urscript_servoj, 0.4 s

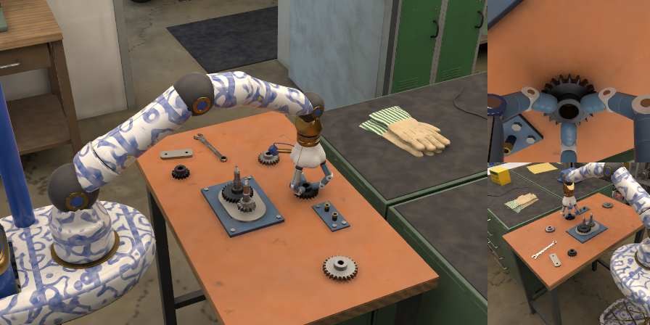R joints 3 53 9 65 -8 62 -22, 654 18 14, 0 0 -100, 88 48 0, 27, tips 0 -22 132, 19 12 132, -17 10 132. Torso joints 509. Base. Camera -28 -1233 1078, 31 76 -57, 92 -39 -2
servoj([0.0498, 0.9251, 0.1545, 1.1338, -0.1426, 1.0880, -0.3920])
rq_move(207)
set_thumb([0.000, -0.022, 0.132])
set_index([0.019, 0.012, 0.132])
set_middle([-0.017, 0.010, 0.132])
set_torso([0.509])
set_base([0.000, 0.000, 0.0000])

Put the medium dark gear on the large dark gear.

servoj([0.0510, 0.8439, 0.1637, 1.0743, -0.1329, 1.2277, -0.4074])
rq_move(234)
set_thumb([0.000, -0.015, 0.128])
set_index([0.009, 0.005, 0.126])
set_middle([-0.008, 0.004, 0.127])
